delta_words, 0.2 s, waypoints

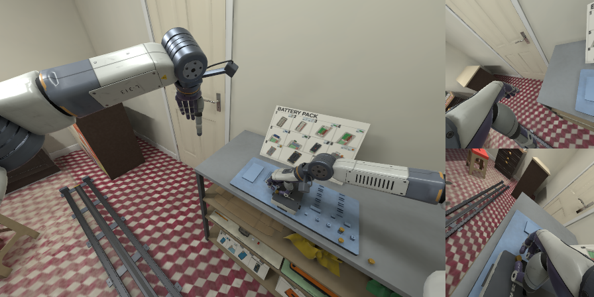R 229 518 405, 0 100 -1, -76 1 65, 8, tips 17 31 106, 18 63 107, 6 44 74, -10 41 66, -21 39 60. L -83 218 446, 0 100 0, 23 0 -97, 96, tips 15 12 123, 21 -106 124, 4 -106 125, -13 -107 122, -28 -104 102. Base. Camera 560, 0 58 81, 100 0 0

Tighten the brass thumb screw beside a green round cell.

R left 2 ccw 37 close 1t500500500i500500500m500500500r500500500l500500499 L right 0 B500500500
